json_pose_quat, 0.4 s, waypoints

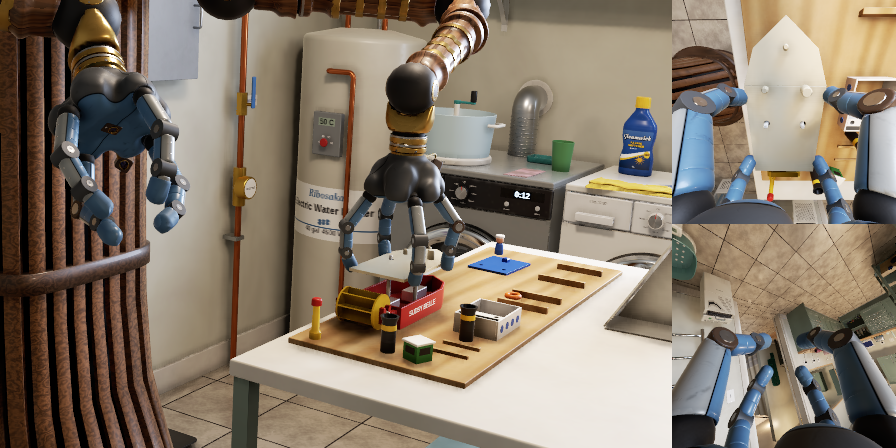R 566 -543 278, 63 -39 -67, 74 3 68, 56, tips 0 -38 179, 38 0 179, 0 38 179, -38 0 179. L 560 99 96, -1 1 -100, 71 70 0, 141, tips 0 82 179, 78 0 179, 1 -79 179, -80 1 179. Base. Camera 1259 -1305 498, -49 84 -22, 86 52 6
{"right": {"position": [0.566, -0.543, 0.278], "rotation": [0.390, 0.686, 0.603, 0.117], "gripper": 0.056, "thumb": [0.000, -0.038, 0.179], "index": [0.038, 0.000, 0.179], "middle": [0.000, 0.038, 0.179], "ring": [-0.038, 0.000, 0.179]}, "left": {"position": [0.560, 0.099, 0.096], "rotation": [0.005, -0.385, -0.923, -0.002], "gripper": 0.141, "thumb": [0.000, 0.082, 0.179], "index": [0.078, 0.000, 0.179], "middle": [0.001, -0.079, 0.179], "ring": [-0.080, 0.001, 0.179]}, "base": [0.000, 0.000, 0.000]}

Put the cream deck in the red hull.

{"right": {"ring": [-0.037, 0.000, 0.179]}, "left": {"position": [0.560, 0.099, 0.086], "gripper": 0.126, "thumb": [0.000, 0.070, 0.179], "index": [0.061, 0.010, 0.178], "middle": [-0.009, -0.061, 0.177], "ring": [-0.061, -0.010, 0.178]}}
